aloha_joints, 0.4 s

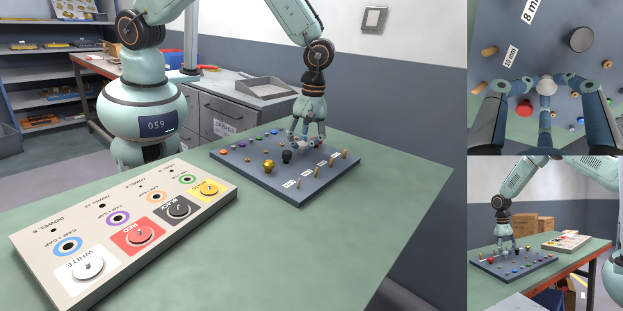R joints -28 45 86 -6 42 -158, 487 274 53, 1 0 -100, -98 -17 -1, 26, tips 0 -18 145, 19 12 145, -20 11 146. Torso joints 282. Base. Camera 922 -316 383, -70 53 -47, 59 81 4
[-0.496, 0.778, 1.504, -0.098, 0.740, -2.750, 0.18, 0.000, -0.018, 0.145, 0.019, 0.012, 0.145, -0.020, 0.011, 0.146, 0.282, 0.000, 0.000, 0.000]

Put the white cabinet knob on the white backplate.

[-0.400, 0.662, 1.578, -0.080, 0.775, -2.759, 0.19, 0.000, 0.016, 0.121, -0.022, -0.013, 0.108, 0.021, -0.012, 0.107, 0.282, 0.000, 0.000, 0.000]
